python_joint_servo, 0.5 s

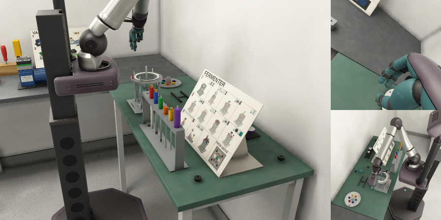R joints 16 40 73 120 -34 20 -18, 299 349 270, 0 1 -100, 0 100 1, 17, tips 15 31 124, 24 63 126, 6 63 126, -10 40 66, -21 39 59. Torso joints 800. Base. Camera -25 -1339 711, 26 86 -43, 96 -29 0
arm.servo_j([0.273, 0.695, 1.280, 2.087, -0.596, 0.354, -0.306])
arm.gripper.move(0.017)
arm.move_thumb(0.015, 0.031, 0.124)
arm.move_index(0.024, 0.063, 0.126)
arm.move_middle(0.006, 0.063, 0.126)
arm.move_ring(-0.010, 0.040, 0.066)
arm.move_little(-0.021, 0.039, 0.059)
torso.move(0.800)
base.move(0.000, 0.000, 0.000)

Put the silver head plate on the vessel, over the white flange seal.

arm.servo_j([0.037, 0.842, 0.964, 1.883, -0.674, 0.266, -0.265])
arm.gripper.move(0.047)
arm.move_thumb(0.015, 0.016, 0.124)
arm.move_index(0.024, 0.078, 0.126)
arm.move_middle(0.006, 0.078, 0.126)
